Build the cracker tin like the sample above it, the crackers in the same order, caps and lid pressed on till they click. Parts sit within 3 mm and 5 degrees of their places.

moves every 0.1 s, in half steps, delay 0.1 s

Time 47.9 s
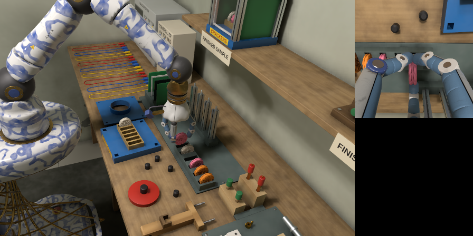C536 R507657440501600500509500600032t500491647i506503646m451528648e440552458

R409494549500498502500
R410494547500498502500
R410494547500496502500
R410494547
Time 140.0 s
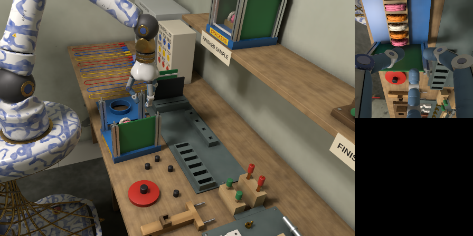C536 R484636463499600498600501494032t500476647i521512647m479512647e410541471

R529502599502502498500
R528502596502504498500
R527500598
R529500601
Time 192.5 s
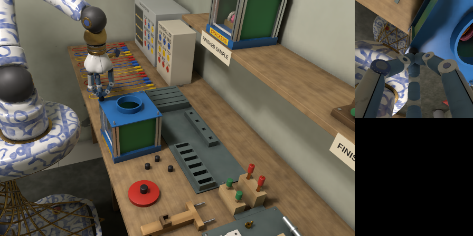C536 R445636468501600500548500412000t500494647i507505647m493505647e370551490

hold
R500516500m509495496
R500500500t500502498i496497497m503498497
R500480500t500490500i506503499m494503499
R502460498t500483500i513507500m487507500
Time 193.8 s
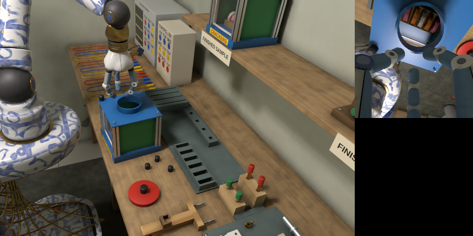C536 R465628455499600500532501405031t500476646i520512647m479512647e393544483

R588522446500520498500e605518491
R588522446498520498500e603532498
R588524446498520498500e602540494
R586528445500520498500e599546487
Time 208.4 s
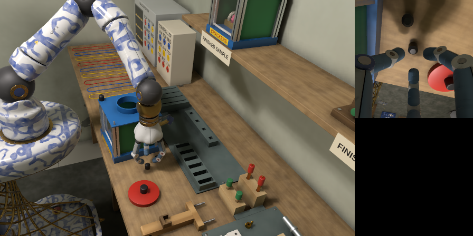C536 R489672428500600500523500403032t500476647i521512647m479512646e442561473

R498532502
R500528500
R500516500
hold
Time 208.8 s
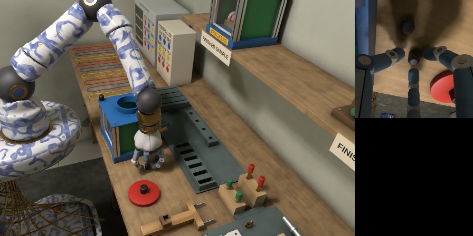C536 R489679428500600500523500403032t500476647i521512647m479512646e446564472

hold
Rt500504500i498499500m502499500
Rt500506500i496498500m504498500
Rt500506500m504498500
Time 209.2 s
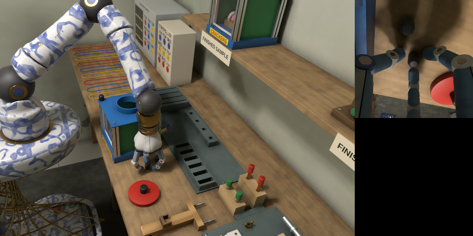C536 R489680428500600500523500403029t500478647i520512647m480511646e446564472

Rt500506500i496497500m504498500
Rt500506500i496497500m504498500
Rt500506500i496497500m504498500
Rt500506500i495498500m504498500
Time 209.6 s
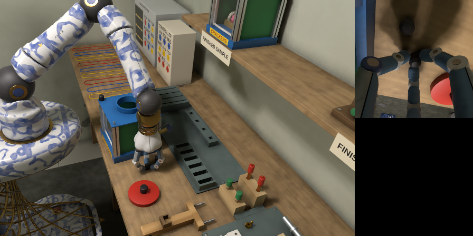C536 R489680428500600500523500403017t500486647i515509647m485509647e446564472

Rt500502499i498499499m501499499
Rt500507496i491495495m509495495
Rt500513492i483490489m517490489
Rt500517490i479487486m522488486
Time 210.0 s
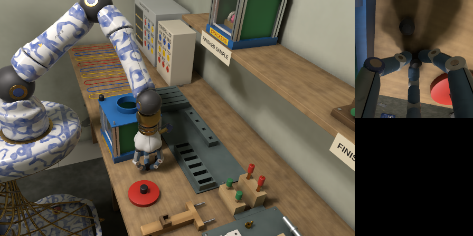C536 R489680428500600500523500403013t500489646i514508646m486508646e446564472

hold
Rt500515492
Ri479489487
hold
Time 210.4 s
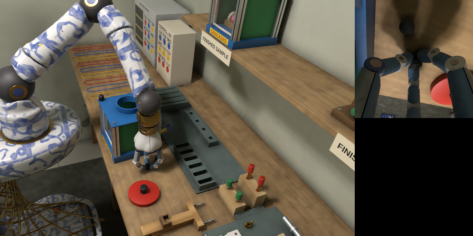C536 R489680428500600500523500403011t500490646i514507646m487507646e446564472

R500496500
R500476500
R500452500
R500426500
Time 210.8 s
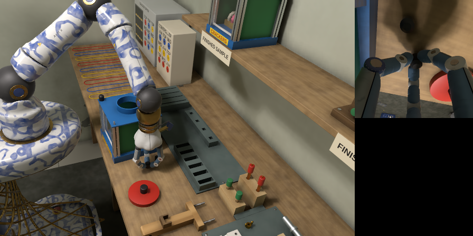C536 R489676428500600500523500403011t500490646i514507646m487507646e445563472

R500410500e456462505
R498400500e452462504
R494398501t500514492i478490487m521490487e449462499
R483400504e440458495
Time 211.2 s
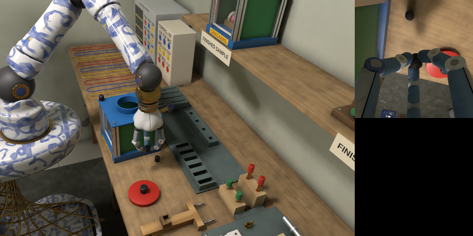C536 R489656428501600500523500403011t500490646i514507646m487507646e435555473

R467406509e430456495
R447416515e417456494
R431432517e406458491
R420452519e403466493
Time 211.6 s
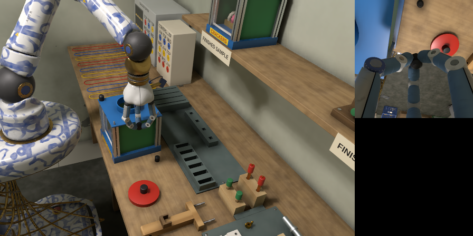C536 R480636430501600500523500403011t500490646i513507646m487508646e419544472

R418472521e411480505
R430492519
R452508514
R476508507
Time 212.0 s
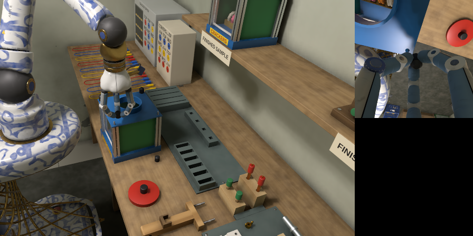C536 R464632434501600500523500403011t500490646i513507646m487508646e399539473

hold
R498500500
hold
R500502500i478491487m522490487
R499508504498500502500
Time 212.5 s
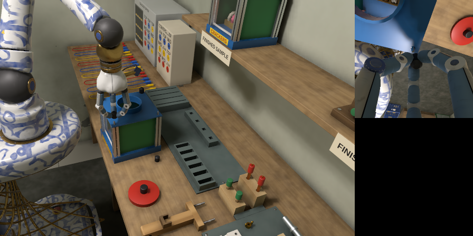C536 R462633435500600500523500403011t500490646i513507646m487508646e397540474

R499512506494500501500
R499514506492500500500
R499514506492500500500
R499512504
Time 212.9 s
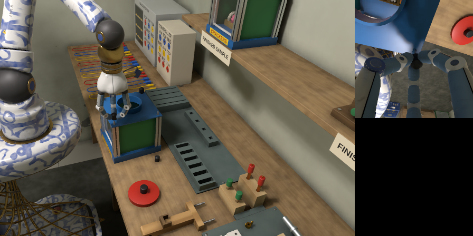C536 R462635436499600496523496403011t500491645i513508646m487508646e398541477

R500510502
R500510498
R500510500
R500506500t500513493i477490486m523491486
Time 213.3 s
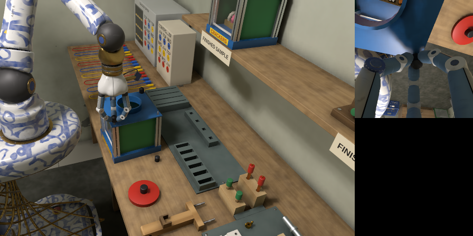C536 R462638436499600494523494403011t500491645i513508646m487508646e398542478

hold
hold
hold
R500504500t500506497i488495494m512495494
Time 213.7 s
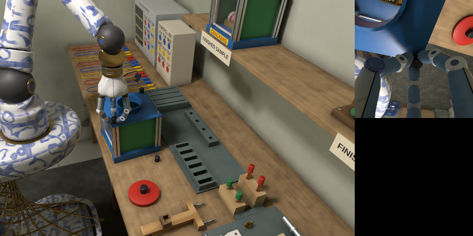C536 R462639436499600494523494403011t500491645i513508646m487508646e399542478

R500508500t500499500i499500500m501500500
R500506500i501500500m499500500
Rt500499500i501501500m499501500
Rt500498499i501501499m499501499
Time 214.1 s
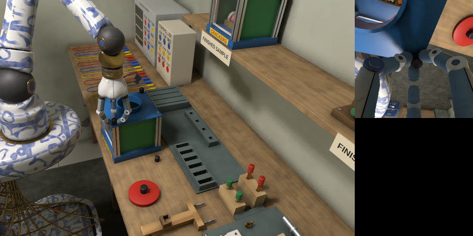C536 R462640436499600494523494403015t500489646i515509647m485508646e399542478

Rt500497499i502501499m498501499
Rt500490500i506504500m494504500
Rt500491501i506503500
Rt500493502i503502501m497502501
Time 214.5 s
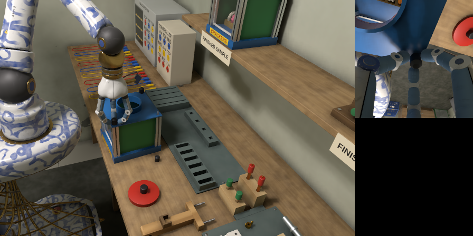C536 R462640436499600494523494403025t500482645i519511646m481511646e399542478

Rt500497501i500500501
R500496500t500502500m502499500
R501478494506500499500t500505500i496497500m504497500
R500462490513500499500t500505500i495497500
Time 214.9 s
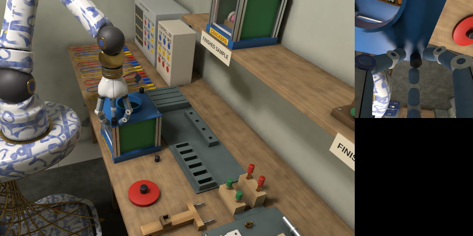C536 R462639436499600495523495403029t500479646i520512647m480512646e399542478

R500474492510500500500t500505500i495497499m504498500
R498492498t500505500i495497500m504498500
Rt500505500i495497500m504498500
Rt500505500i496498500m504497500
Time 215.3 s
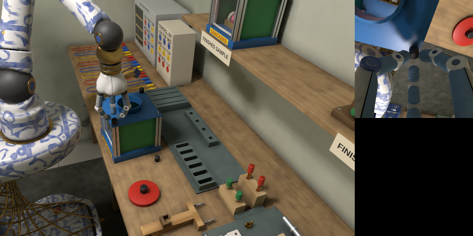C536 R461634435500600500523501403016t500486647i514508647m485509647e398540474

Rt500505500i495497500m504497500
Rt500505500i495497500m505497500
Rt500505500i495497500m505498500
Rt500505500i495497500m505498500
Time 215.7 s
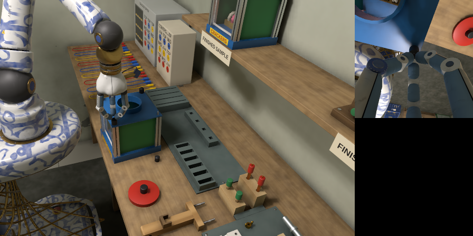C536 R461634435499600500523500403004t500492647i509505647m490506647e398540474

R502504500i495497500m505497500
R502510500i496497499m505497499
R500516500t500506497i493496496m506496497
R500518500t500511494i487492491m512493492
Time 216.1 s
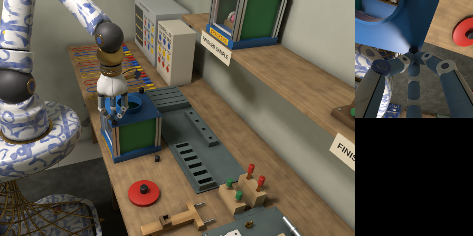C536 R462635435500600500523500403000t500494648i507504648m493505648e399540474

R498526500t500509496i490493494m509494494
R498532500500500500500
Rm509494495
R498532502t500508497
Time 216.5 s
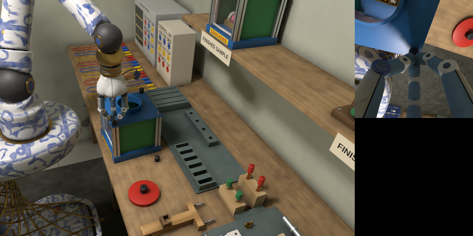C536 R462636435501600500523500403000t500495647i507505648m493505647e399539473

hold
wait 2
R500518500t500505497i492494495m507495496
R500504500t500496499i500499497m499499498
R498484500t500485500i510504499m490505499
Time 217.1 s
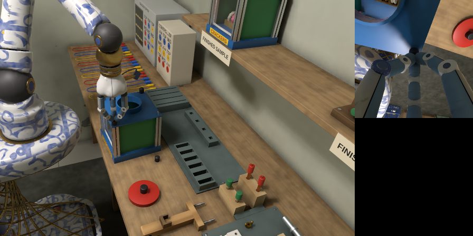C536 R462636435500600500523500403000t500495647i507506648m493505647e399540473

R500464500t500482500i514507500m486507500
R510458494500504500500i512507501
R523468487502508500500i507504500
R539502480504514499500
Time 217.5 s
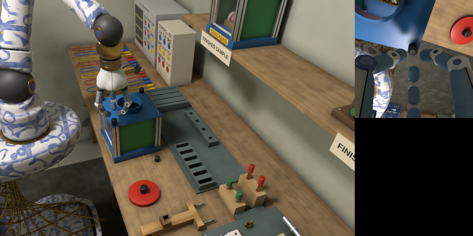C536 R463630434500600500522500402027t500478647i518510647m482511647e397540475

R551538474504518499500
R558560470504522499500
R562570469505524497500
R564574469505524497500
